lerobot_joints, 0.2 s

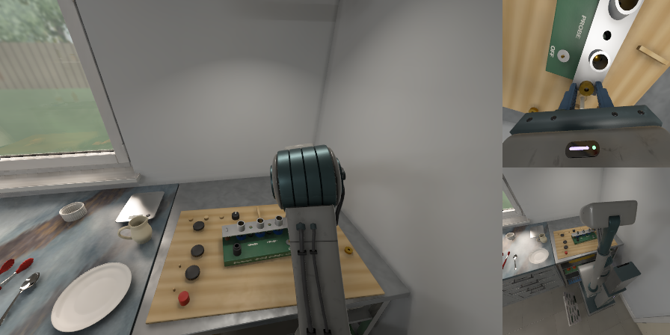R joints -11 25 -30 101 15 58 37, 544 -105 1003, 1 0 -100, 88 47 1, 35. Torso joints 500. Base. Camera 13 137 1539, 87 -13 -48, -14 -99 0
{"j1.pos": -10.9, "j2.pos": 25.2, "j3.pos": -30.0, "j4.pos": 100.7, "j5.pos": 14.8, "j6.pos": 57.6, "j7.pos": 37.4, "grip.pos": 32, "t1.pos": 500.2, "forward.pos": 0.0, "left.pos": 0.0, "turn_left.pos": 0.0}

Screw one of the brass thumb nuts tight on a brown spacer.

{"j1.pos": -7.0, "j2.pos": 24.3, "j3.pos": -24.8, "j4.pos": 100.8, "j5.pos": 12.0, "j6.pos": 57.0, "j7.pos": 7.9, "grip.pos": 32, "t1.pos": 500.4, "forward.pos": 0.0, "left.pos": 0.0, "turn_left.pos": 0.0}
